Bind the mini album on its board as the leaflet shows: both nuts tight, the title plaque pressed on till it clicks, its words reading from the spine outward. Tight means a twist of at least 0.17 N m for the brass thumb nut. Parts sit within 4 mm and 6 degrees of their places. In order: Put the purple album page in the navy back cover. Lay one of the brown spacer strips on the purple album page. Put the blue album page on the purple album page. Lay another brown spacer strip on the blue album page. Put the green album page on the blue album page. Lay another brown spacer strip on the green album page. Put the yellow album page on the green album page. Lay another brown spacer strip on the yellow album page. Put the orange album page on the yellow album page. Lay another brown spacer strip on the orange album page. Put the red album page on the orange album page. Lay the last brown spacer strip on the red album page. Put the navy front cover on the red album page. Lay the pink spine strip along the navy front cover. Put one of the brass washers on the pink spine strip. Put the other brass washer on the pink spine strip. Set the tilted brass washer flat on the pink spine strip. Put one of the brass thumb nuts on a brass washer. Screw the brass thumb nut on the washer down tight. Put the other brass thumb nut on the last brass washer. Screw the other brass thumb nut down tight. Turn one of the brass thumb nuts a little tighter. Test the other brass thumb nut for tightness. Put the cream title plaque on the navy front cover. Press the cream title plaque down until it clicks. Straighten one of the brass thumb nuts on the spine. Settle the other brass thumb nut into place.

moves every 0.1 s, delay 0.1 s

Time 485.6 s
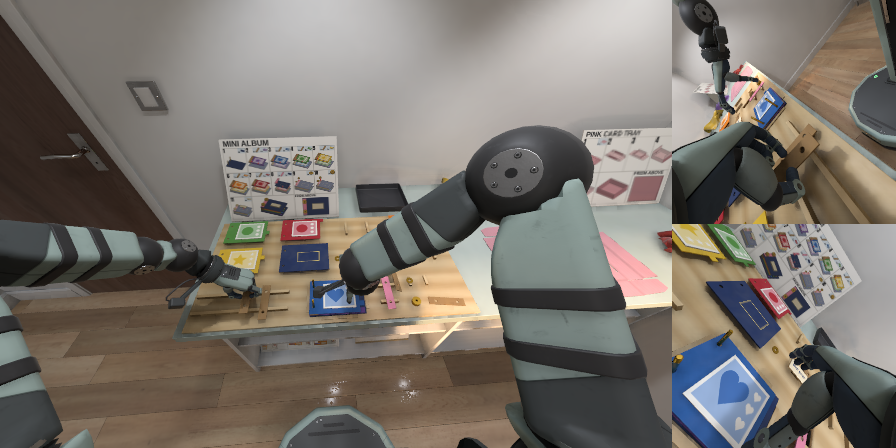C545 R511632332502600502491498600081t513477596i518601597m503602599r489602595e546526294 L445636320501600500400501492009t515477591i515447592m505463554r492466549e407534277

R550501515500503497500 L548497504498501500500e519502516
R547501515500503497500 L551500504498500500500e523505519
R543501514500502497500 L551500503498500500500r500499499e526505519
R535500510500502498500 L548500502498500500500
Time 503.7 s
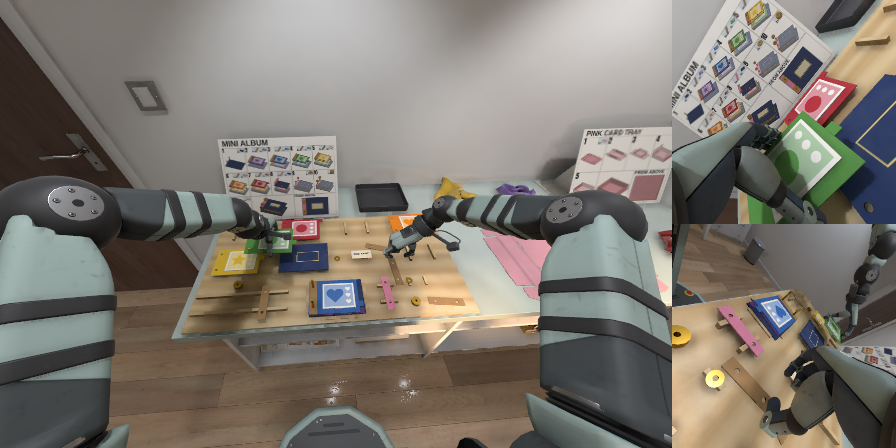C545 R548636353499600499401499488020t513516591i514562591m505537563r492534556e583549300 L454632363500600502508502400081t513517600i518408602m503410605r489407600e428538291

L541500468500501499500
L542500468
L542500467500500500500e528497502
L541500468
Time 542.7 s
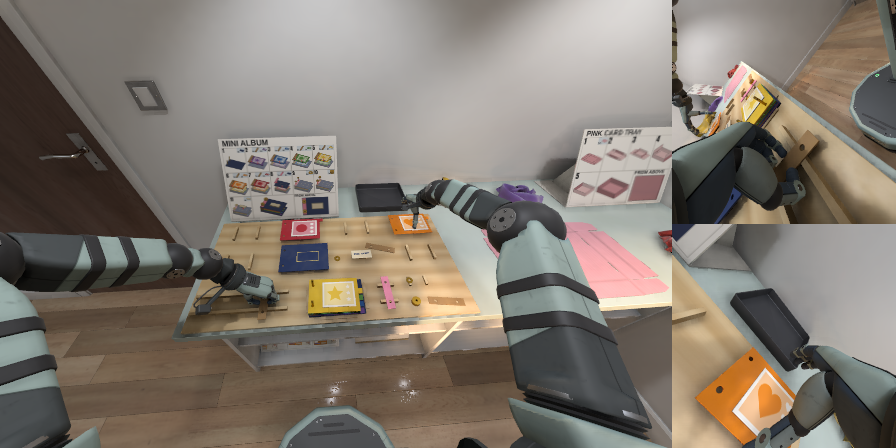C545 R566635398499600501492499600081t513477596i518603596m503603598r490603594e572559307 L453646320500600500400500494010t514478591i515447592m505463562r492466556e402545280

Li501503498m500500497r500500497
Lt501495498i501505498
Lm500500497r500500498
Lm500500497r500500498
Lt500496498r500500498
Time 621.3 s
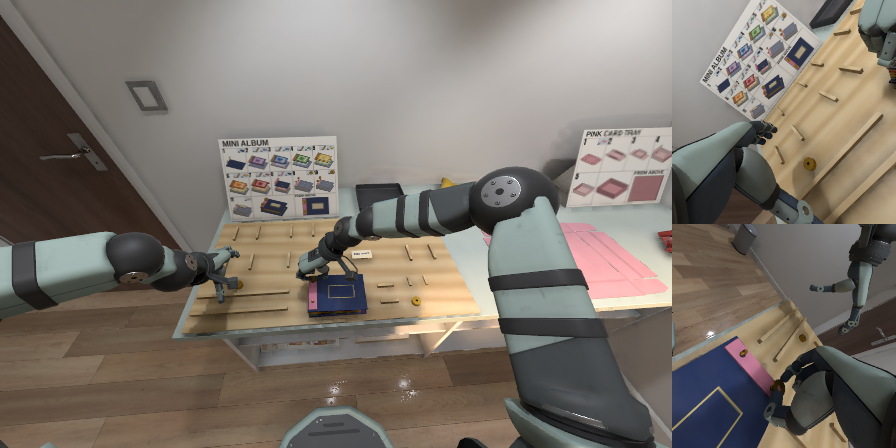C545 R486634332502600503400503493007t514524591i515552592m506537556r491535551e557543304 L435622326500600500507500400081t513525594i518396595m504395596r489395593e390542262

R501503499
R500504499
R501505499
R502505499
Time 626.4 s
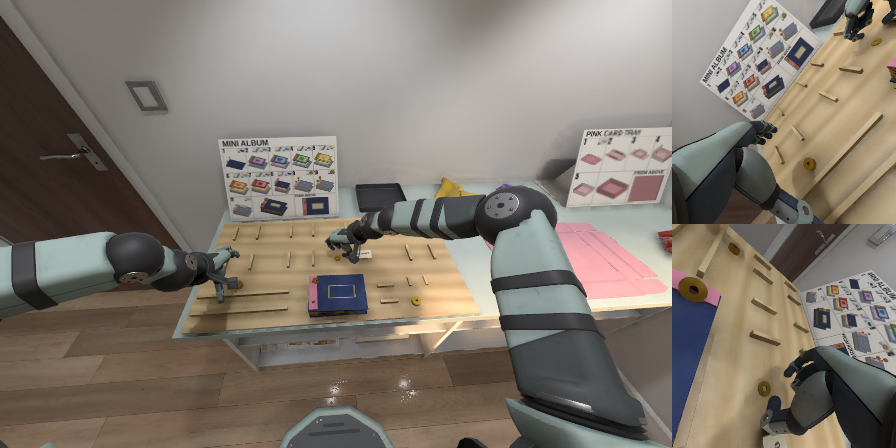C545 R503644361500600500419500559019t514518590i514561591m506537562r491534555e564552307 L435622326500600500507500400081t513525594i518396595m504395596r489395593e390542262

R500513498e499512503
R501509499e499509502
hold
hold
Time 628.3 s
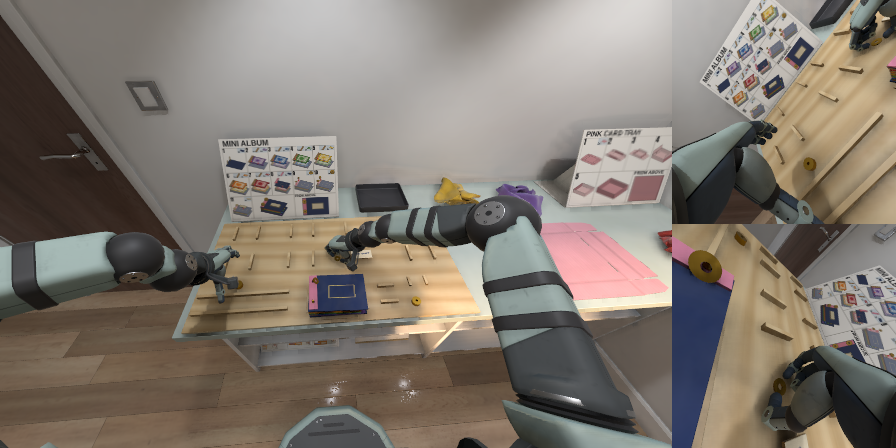C545 R503649361500600501419499559012t514522590i515557591m506537562r491534555e564557308 L435622326500600500507500400081t513525594i518396595m504395596r489395593e390542262

Ri500496501
Rt500502500i501495500
Rt500503500i500495500
Rt500503500i500495500
Rt500501500i500499500
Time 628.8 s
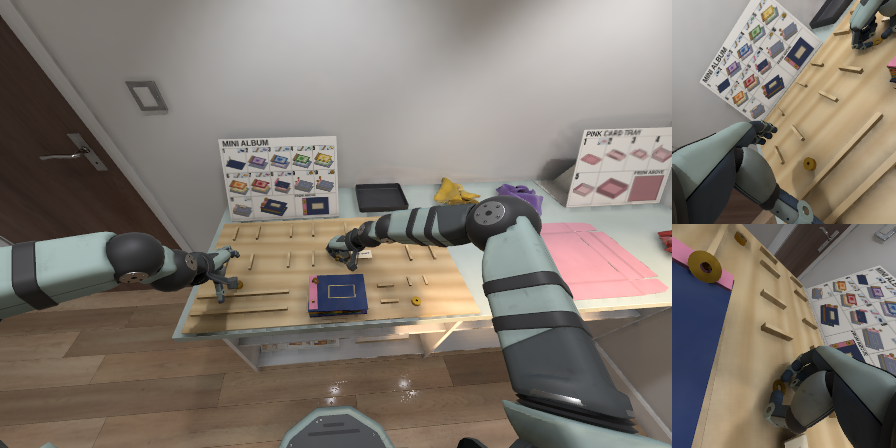C545 R503649361500600501419499559007t514524590i515552591m506537562r491534555e564557308 L435622326500600500507500400081t513525594i518396595m504395596r489395593e390542262

Rt500501499i500498499
Rt501504498i501496498m500500497r500500498
hold
Rt500505498i501495498r500500497
Rm500500497
Rr500500498
R501497499m500500497r500500498
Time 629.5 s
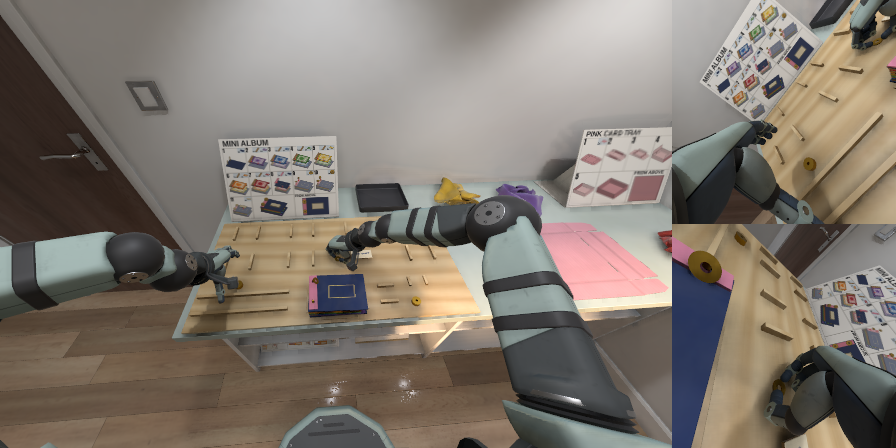C545 R503649361500600501419500559007t515525590i515551591m506537559r491534552e564557308 L435622326500600500507500400081t513525594i518396595m504395596r489395593e390542262

R501494499
R500486499m500500497r500500498
R500475499
R499467496500499500500m500500498r500501498
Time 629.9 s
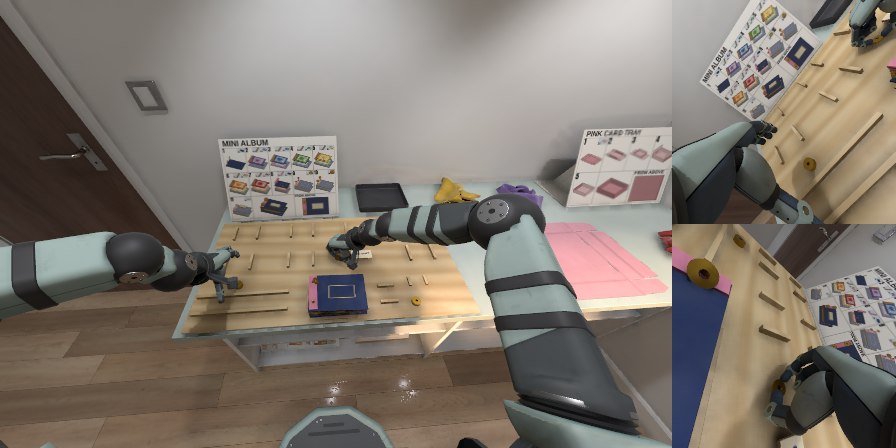C545 R503647360500600500419500559007t514525591i515551592m506537555r491534550e564555308 L435622326500600500507500400081t513525594i518396595m504395596r489395593e390542262

R497464489500496500500
R493469479500491500500m500501499r500501498
R487482466500484500500
R484494456500479500500
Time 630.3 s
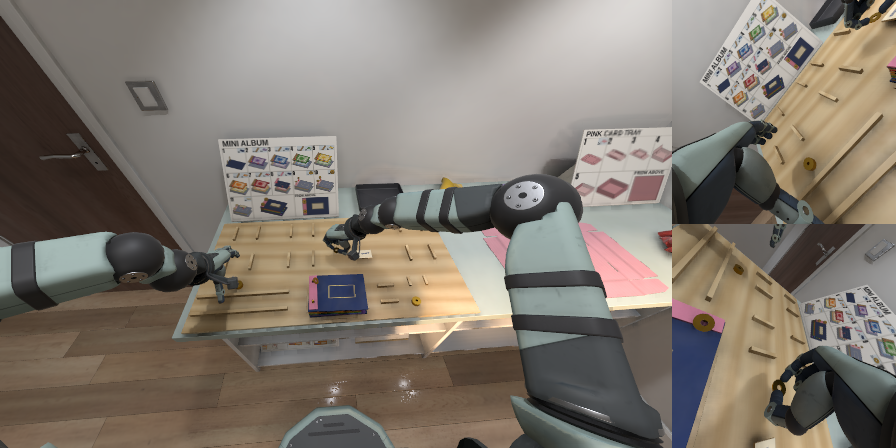C545 R501633356500600501415500553007t514525591i515551592m506537553r491535548e566545304 L435622326500600500507500400081t513525594i518396595m504395596r489395593e390542262

R482499451499477500500e499495498
R482501451499477500500r500501499
R483501453500478500500
R485501458500480500500
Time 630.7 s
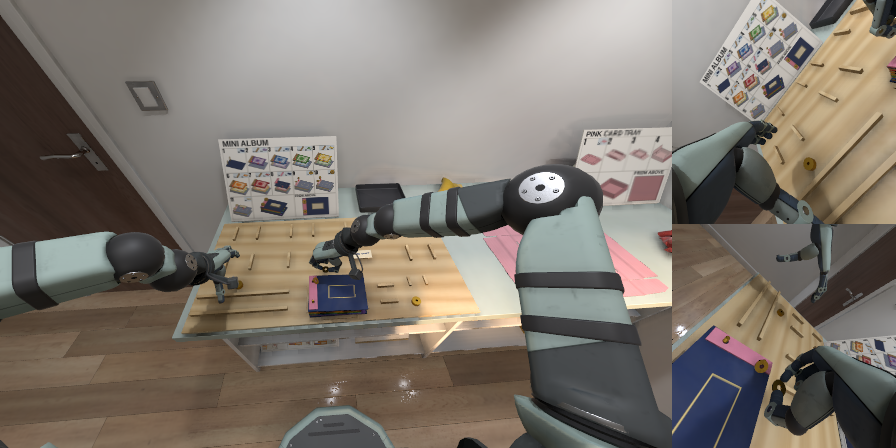C545 R494631338500600500404500526007t514525591i515551592m506538553r491535547e566541302 L435622326500600500507500400081t513525594i518396595m504395596r489395593e390542262

R488500468500485500500
R492500477500490500500
R496500485499493500500
R497499490499495500500
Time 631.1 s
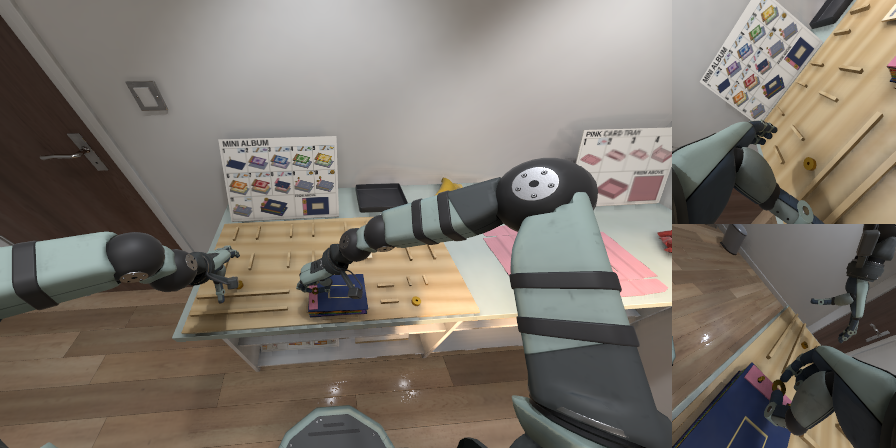C545 R487632321500600501400500499007t514525591i515551592m506538553r491536547e562539302 L435622326500600500507500400081t513525594i518396595m504395596r489395593e390542262

R498499493500497500500
R499500495
R500500497500499500500
hold
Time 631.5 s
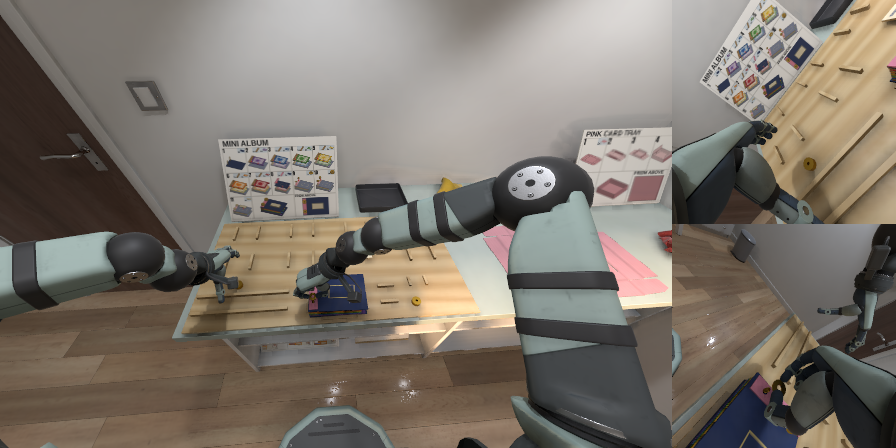C545 R486632318501600500400501493007t514525591i515551592m506538553r491536547e561538302 L435622326500600500507500400081t513525594i518396595m504395596r489395593e390542262

R501499499
R501499498
hold
hold
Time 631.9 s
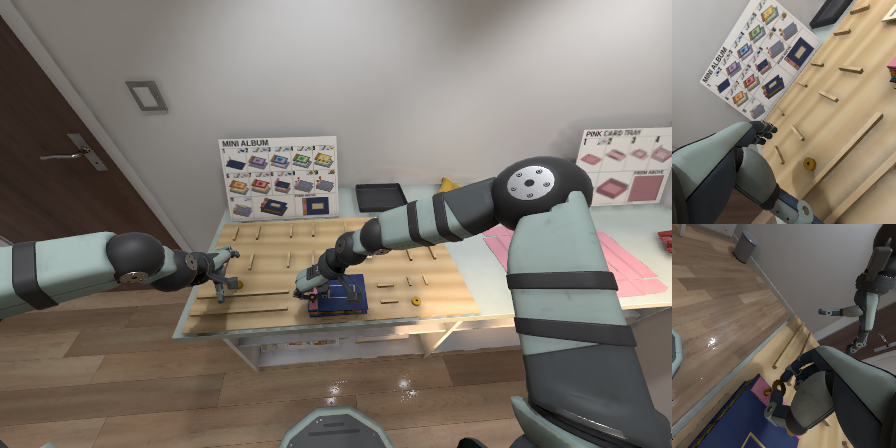C545 R486632317501600500400501493007t514525591i515551592m506538553r491536547e561538302 L435622326500600500507500400081t513525594i518396595m504395596r489395593e390542262

hold
R501502500498500500500
R501505500496500500500
R501507499495500499500
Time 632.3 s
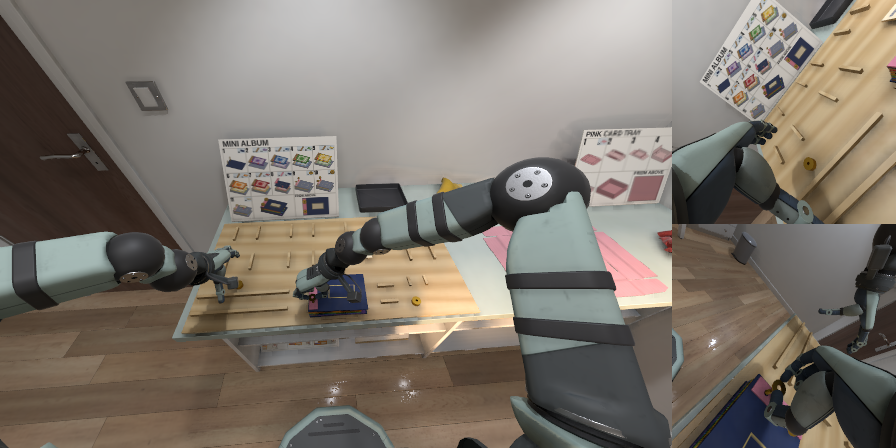C545 R486633318501600498400501493007t514525591i515551592m506538553r491536547e560539302 L435622326500600500507500400081t513525594i518396595m504395596r489395593e390542262

R501506499496500499500
R501505499
R501504499
R501504499
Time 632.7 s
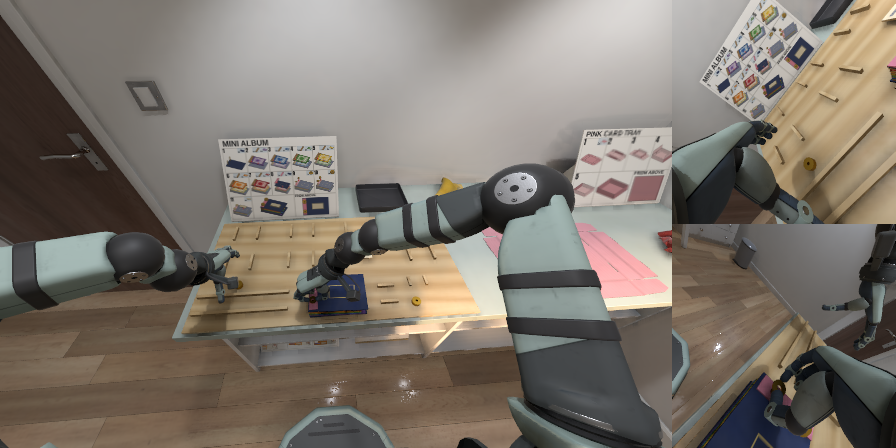C545 R486636317502600493400501493007t514525591i515551592m506538553r491536547e560541303 L435622326500600500507500400081t513525594i518396595m504395596r489395593e390542262

R501505499
R501505499
R501504499
hold
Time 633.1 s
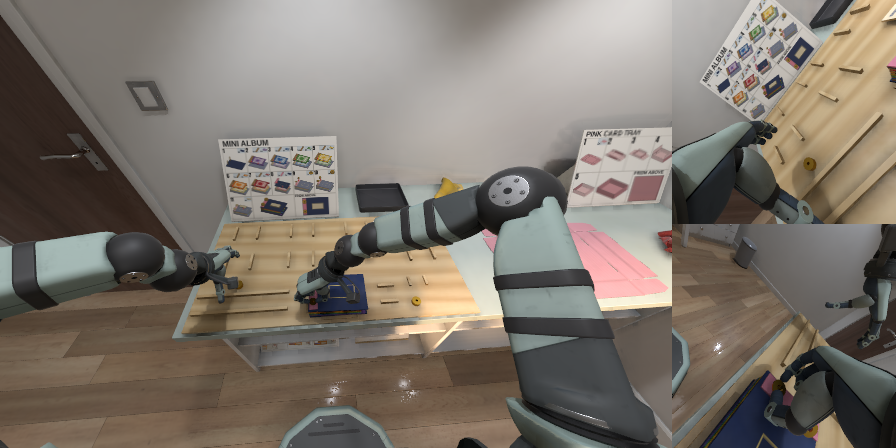C545 R486638317502600493400501493007t514525591i515551592m506538553r491536547e559543304 L435622326500600500507500400081t513525594i518396595m504395596r489395593e390542262

R501500499
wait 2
Rt500502499i500497499
R501498499t499500500i500499500
Rt500499500i500501500
R501497499
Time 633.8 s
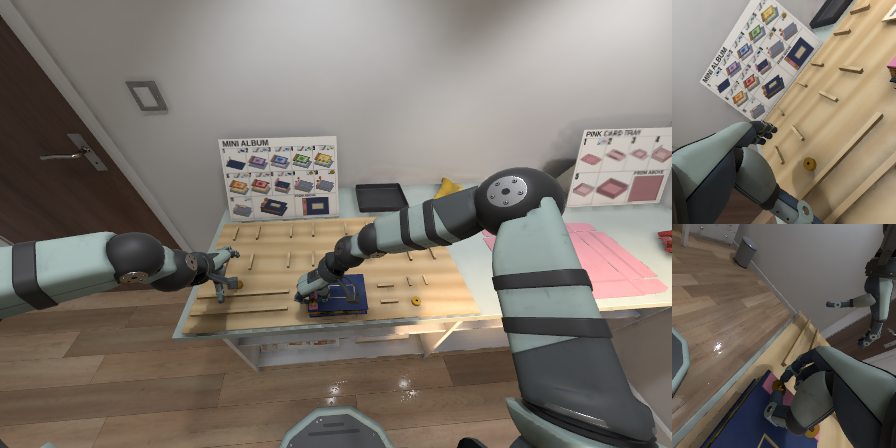C545 R486638317502600493400501493007t514525591i515551592m506538553r491536547e559543304 L435622326500600500507500400081t513525594i518396595m504395596r489395593e390542262

R501493499t500498500i500502500
R501488500t500496500i499506500m500499504r500499504
R502487502499504501500t500493501i499509500m500499506
R504488504497509502500m500498506r500500505
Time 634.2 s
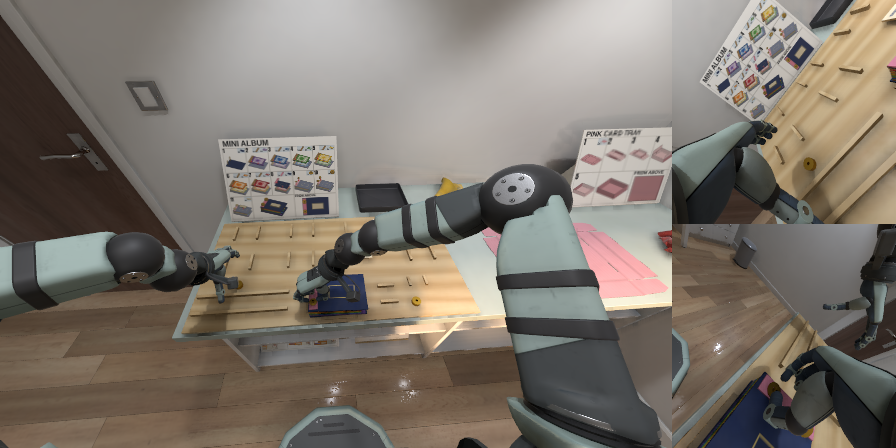C545 R486636317502600493400501493010t514523591i515553592m506538553r491536547e559541303 L435622326500600500507500400081t513525594i518396595m504395596r489395593e390542262

R505491506495517504500t500497500m499500505r500499505e520505500
R506495508494524506500m499500504r500499504
R508498509493529507500r500499503
R507498510492532508500
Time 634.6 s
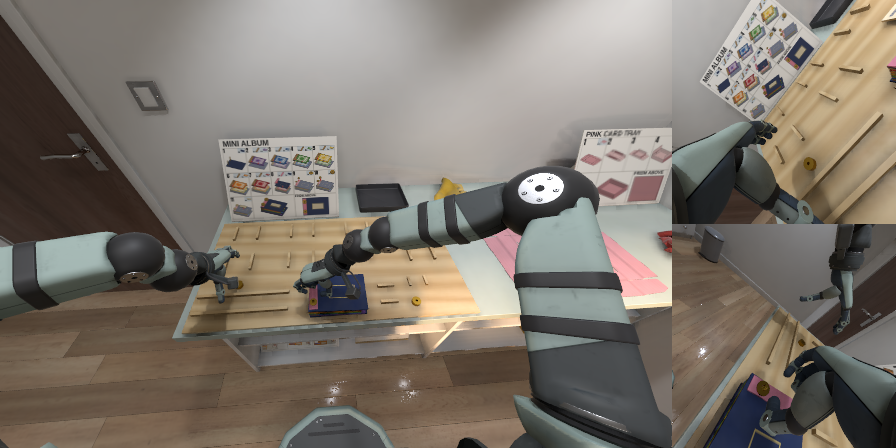C545 R488632320494599487402496518019t514517591i514561592m505536561r492534554e567542303 L435622326500600500507500400081t513525594i518396595m504395596r489395593e390542262

R508498511491533508500r500500501
R508499511491533508500
R508499511492533508500
R508499510492533507500
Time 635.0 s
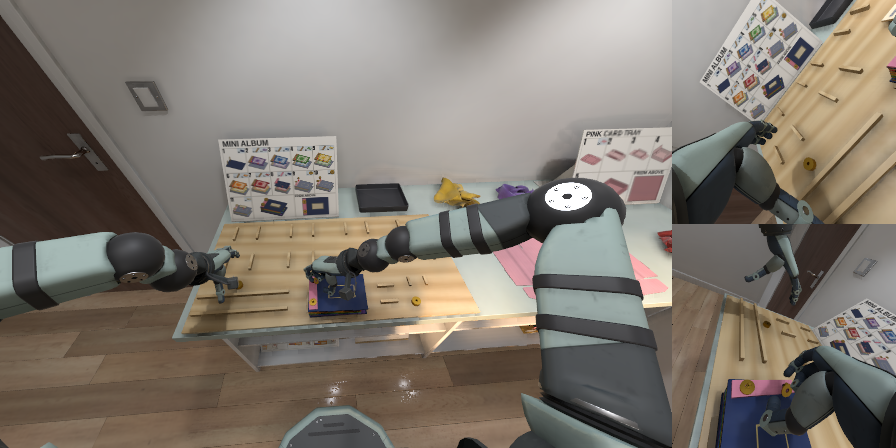C545 R490631325476595482419491558019t514517591i514561592m505536562r491534555e576546302 L435622326500600500507500400081t513525594i518396595m504395596r489395593e389542262

R508499510492533507500
R507499509492532507500
R506499507493526507500e497504502
R504499506495520505500e497503502
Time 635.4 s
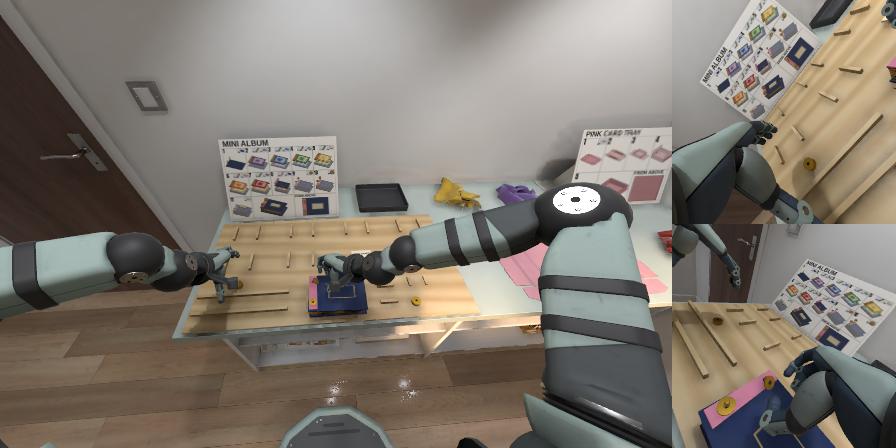C545 R492631330458590487459494591019t514517591i514561592m505536562r491534555e578547302 L435622326500600500507500400081t513525594i518396595m504395596r489395593e389542262

R503499504496514503500
R503499502498510502500
R502499501499506501500
R501499500499503501500
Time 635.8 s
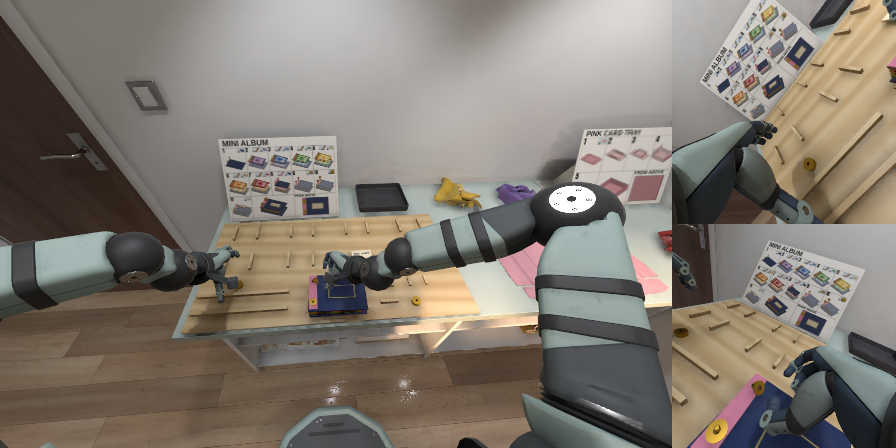C545 R494630333449586494486499599019t514517591i514561592m505536562r491534555e577547302 L435621326500600500507500400081t513525594i518396595m504395596r489395593e390542262

R500499500499502501500
R501500499
R501500499500501500500
hold
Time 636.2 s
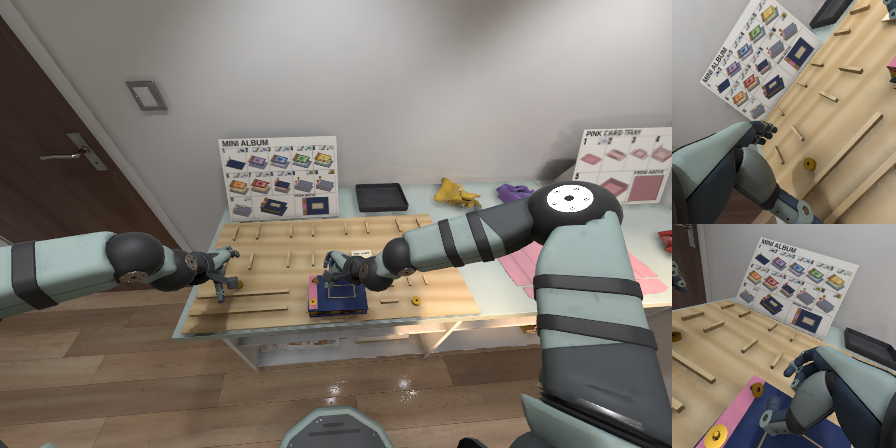C545 R494630333447585495491500600019t514517591i514561592m505536562r491534555e576547302 L435621326500600500507500400081t513525594i518396595m504395596r489395593e390542262

hold
R496503499
R492508498500501500500
R489512498
